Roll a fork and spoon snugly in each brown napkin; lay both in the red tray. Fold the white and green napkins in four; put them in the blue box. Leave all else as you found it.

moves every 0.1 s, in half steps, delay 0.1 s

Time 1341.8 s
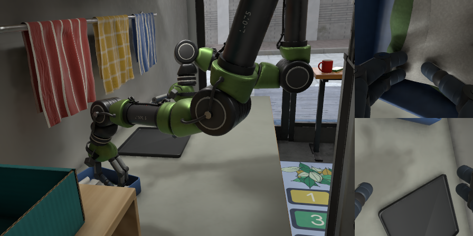C519 R482589487437578499428443539100t500441646i512558647m488558647e588557490 L445624453523597492408524532016t500517646i512484647m488484647e520552404

L505498497
L507498496499500496500
L507498496
L507498496499500496500
L507498496
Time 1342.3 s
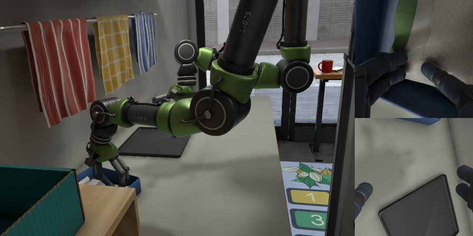C519 R482589487437578499428443539100t500441646i512558647m488558647e588557490 L446624452525597492409526532016t500517646i512484647m488484647e519552404

L507498496499500496500
L507498496499500496500
L507498496499500496500
L507498496499500496500
L507498496
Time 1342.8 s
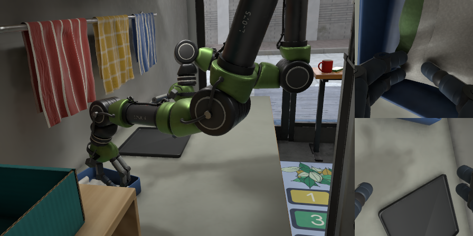C519 R482589487437578499428443539100t500441646i512558647m488558647e588557490 L447624452527596491410529532016t500517646i512484647m488484647e519552404

L507498496497500497500
L509498496
L509498496499500496500
L507498496499500496500
L507498496499500496500
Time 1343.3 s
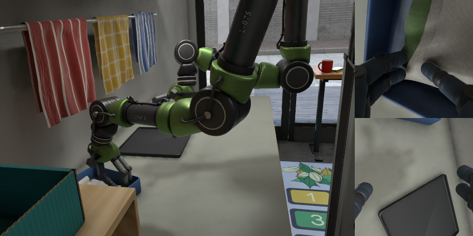C519 R482589487437578499428443539100t500441646i512558647m488558647e588557490 L449624451530595490410531532016t500517646i512484647m488484647e519552404

hold
hold
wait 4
L503500497500500498500
L505500497
L505498497499500496500
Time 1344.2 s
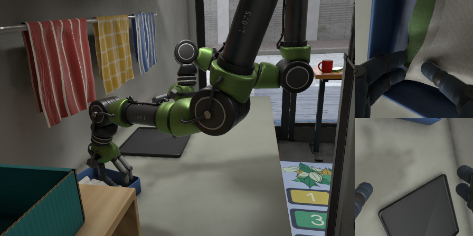C519 R482589487437578499428443539100t500441646i512558647m488558647e588557490 L449624451531594490411533531016t500517646i512484647m488484647e519552404

L507498496499500496500
L505498497499500496500
L507498496499500496500
L505498497497500497500
L505498497497500497500
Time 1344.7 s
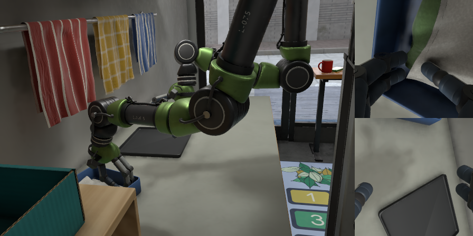C519 R482589487437578499428443539100t500441646i512558647m488558647e588557490 L450624450534593489412536531016t500517646i512484647m488484647e519552404

hold
L504496499500500498500
L502492500
L502486500
L502482500
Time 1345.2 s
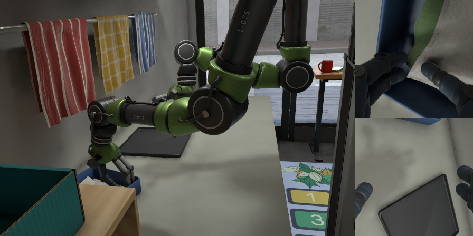C519 R482589487437578499428443539100t500441646i512558647m488558647e588557490 L451623450536593488413538531016t500517646i512484646m488484647e518552404

L502480500
L502482500
L500482500
L500486500
hold
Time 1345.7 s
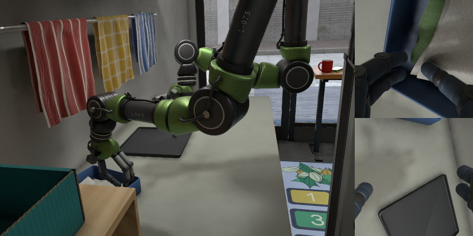C519 R482589487437578499428443539100t500441646i512558647m488558647e588557490 L451620450536593488413538531016t500517646i512484646m488484647e519552404

hold
hold
hold
L496494499499500502500t500503500i500497500m500498500
L492490500499500506500t500504500i500496500m500497500
L486484501498500509500t500505500i500494500m500495500
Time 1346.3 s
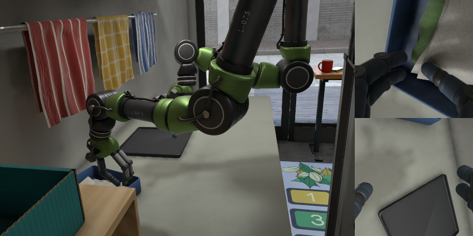C519 R482589487437578499428443539100t500441646i512558647m488558647e588557490 L450618450535593488412537531018t500518646i512483647m488483647e519552404

L486484501498502509500t500503500i500497500m500497500
L484484502497502507500t500505500i500495500m500494500
L484484502497502507500t500503500m500496500
L484484502498500509500t500506500i500494500m500494500
L486482501498500509500t500503500i500497500m500497500
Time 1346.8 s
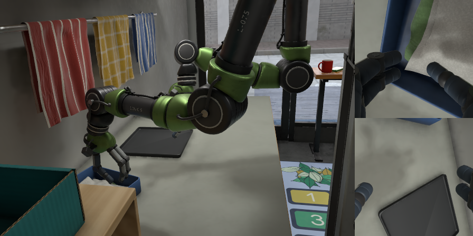C519 R482589487437578499428443539100t500441646i512558647m488558647e588557490 L447615450530594486411533531031t500525646i512477647m488477647e518551405

L486482501498500509500t500506500i500494500m500494500
L484482502498500509500t500503500i500497500m500497500
L484484502498500509500t500506500i500493500m500494500
L484484502498502509500t500503500i500497500m500497500
L486484501496502509500t500506500i500493500m500493500
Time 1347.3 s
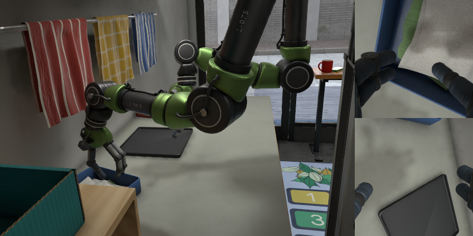C519 R482589487437578499428443539100t500441646i512558647m488558647e588557490 L443612451524596485409528530044t500531646i512470647m488470647e518551405

L486484501t500503500i500497500m500497500
L485484499496500507500t500507500i500493500m500493500
L485482497494500508500t500503500i500497500m500497500
L485482495492500508500t500507500i500493500m500492500
L485482495492502508500t500503500i500497500m500497500
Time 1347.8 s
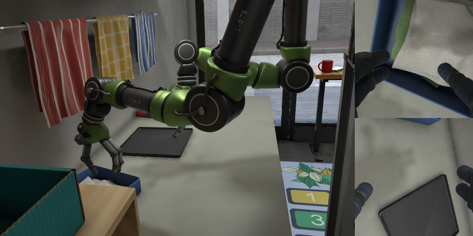C519 R482589487437578499428443539100t500441646i512558647m488558647e588557490 L440609451519596481408524530057t500538646i512464647m488464647e517551406

L485482495491502506500t500508500i500492500m500492500
L486482495491500506500t500503500i500496500m500497500
L486482495491500506500t500508500i500492500m500492500
L486482495492500508500t500504500i500496500m500496500
L486482495490502509500t500508500i500492500m500492500
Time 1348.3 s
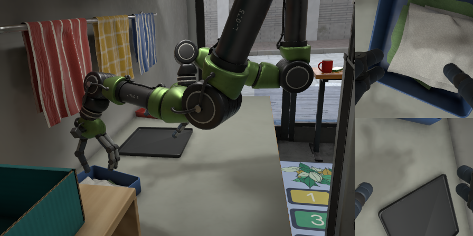C519 R482589487437578499428443539100t500441646i512558647m488558647e588557490 L436606450514596475407521529073t500546646i512456647m488456647e515550408

L486482495492502508500t500504500i500496500m500496500
L486482495491500506500t500507500i500493500m500493500
L485482495491500506500
L485482495489500507500t500507500i500493500m500493500
L485482495492500508500t500505499m500495499
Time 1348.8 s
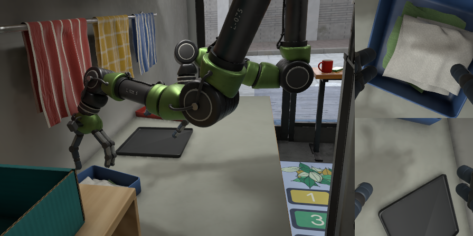C519 R482589487437578499428443539100t500441646i512558647m488558647e588557490 L433602449509595469406518529089t500554646i512448647m488448647e514549409

L486482493492502508500t500506499i500493499m500493499
L486482493492502508500t500505500i500495500
L486482495491502506500t500506500i500493500m500493500
L486482495491500506500
Lm500497500
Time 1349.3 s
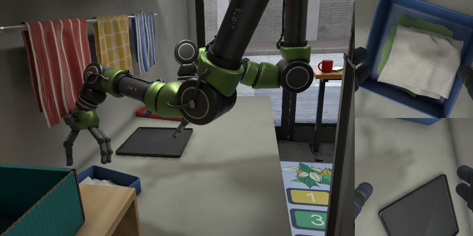C519 R482589487437578499428443539100t500441646i512558647m488558647e588557490 L429599447504593463405515528107t500563646i512438647m488439647e513548411

L495492497497500503500
L500496498
hold
hold
hold
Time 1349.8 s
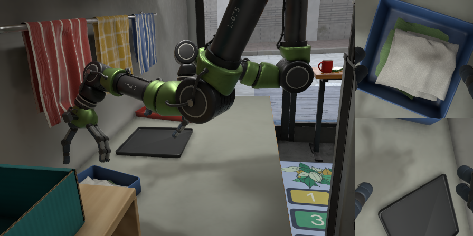C519 R482589487437578499428443539100t500441646i512558647m488558647e588557490 L428597447502592461405514528110t500564646i512437647m488437647e512548412

hold
hold
hold
hold
L510496491t500502500i500499500m500498500
L520494481500498500500t500504500i500497500m500496500
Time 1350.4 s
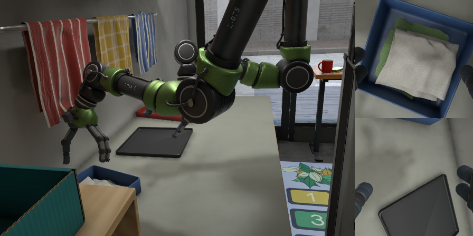C519 R482589487437578499428443539100t500441646i512558647m488558647e588557490 L428597447502592461405514528110t500564646i512437647m488437647e512548412

L527492475i500497500
L530492472500496500500t500504500i500496500m500496500
L530492472
L530492472500496500500t500504500i500496500m500497500
L528492473
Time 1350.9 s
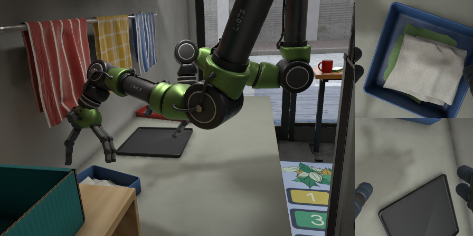C519 R482589487437578499428443539100t500441646i512558647m488558647e588557490 L433596443503592461405514527120t500569645i512432647m488432646e517550408

L527492473500496500500
L520494481
hold
hold
hold
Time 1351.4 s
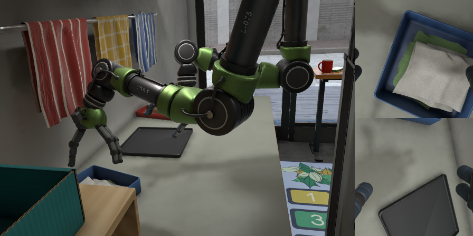C519 R482589487437578499428443539100t500441646i512558647m488558647e588557490 L437595438504592461404514525125t500572645i512429647m488430646e521552404

L502498500
hold
hold
hold
hold
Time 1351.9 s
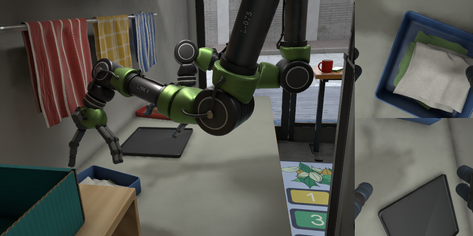C519 R482589487437578499428443539100t500441646i512558647m488558647e588557490 L437595438504592461404514524125t500572645i512429647m488430646e521552404

hold
hold
hold
hold
hold
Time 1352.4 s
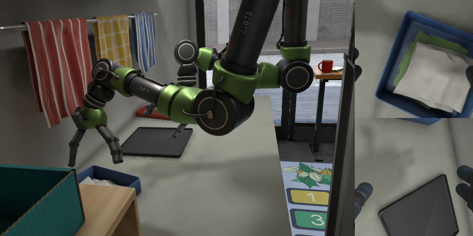C519 R482589487437578499428443539100t500441646i512558647m488558647e588557490 L437595438504592461404514524125t500572645i512429647m488430646e521552404

R504498499t500497500i500503500m500503500 L525484486507496503500t500501500i500499500m500499500
R508496498t500495500i500506500m500505500 L548472470515492503500t500502500i500498500m500497500
R510496498t500494500 L568462459521488503500
R511494495i500505499m500504499 L575458453525486502500t500502500i500498500m500497500
R509496496t500495499i500504499m500505499 L575458453525484502500m500499500
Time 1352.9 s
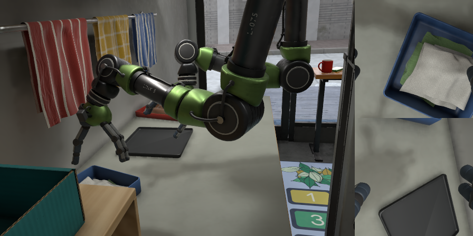C519 R483589487437578499428443539108t500437646i512562647m488562647e589557490 L443592435504595468403511522126t500574645i512427646m488427646e527555400

R510496498t500495500i500505500m500506500 L574460456525484502500
R508496498t500495500i500505500m500505500 L569466461523486503500
R510496498 L566472466521488503500
R510494498t500497500i500504500m500503500 L565476470520490506500
R510494498t500496500i500504500m500504500 L565478472520490506500
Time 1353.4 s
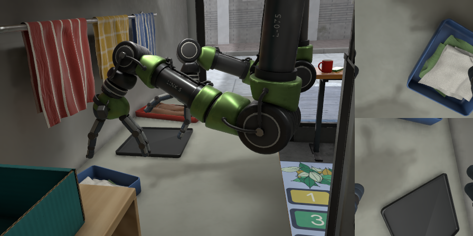C519 R484588487437578499428443539122t500430646i512569647m488569647e590557490 L458584427504599486401506513126t500575645i512426646m488426646e542557389

R510494498t500496500i500504500m500505500 L565478472520490506500
R510496498t500497500 L560480474520490506500
L543484482513492503500
R504498499
hold
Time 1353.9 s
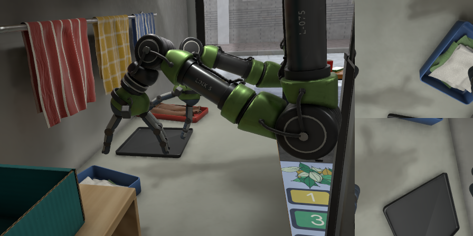C519 R486587486437578499428443539126t500425645i512574647m488574646e591557490 L470580421500600499400500507126t500575645i512426646m488426646e557556380

hold
L502500500
hold
hold
hold
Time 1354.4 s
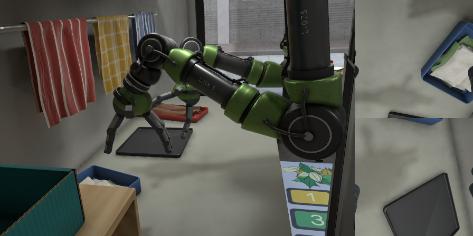C519 R486587486437578499428443539126t500425645i512574647m488574647e591557490 L471580421500600500400500506126t500575645i512426646m488426646e558556379

hold
hold
hold
hold
hold
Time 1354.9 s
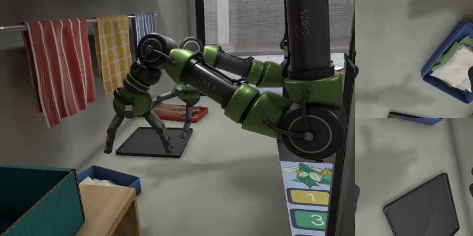C519 R486587486437578499428443539126t500425645i512574647m488574647e591557490 L471580421500600500400500506126t500575645i512426646m488426646e558556379

hold
hold
hold
hold
hold
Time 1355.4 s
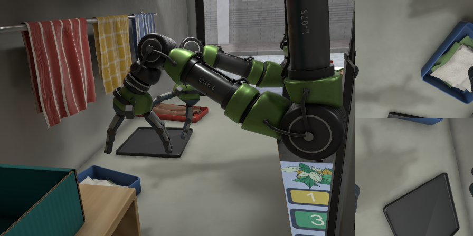C519 R486587486437578499428443539126t500425645i512574647m488574647e591557490 L471580421500600500400500506126t500575645i512426646m488426646e558556379

done
